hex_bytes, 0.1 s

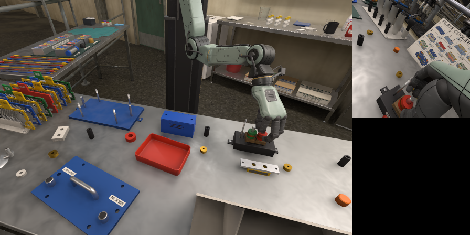R 325 429 478, 0 100 1, 18 0 -98, 39, tips 19 27 149, 31 85 150, 8 85 150, -13 48 79. Camera 518, 1 62 79, 100 -2 0

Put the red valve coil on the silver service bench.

7FD80782A800800800BE88008128008007EA8008007EA800800800800
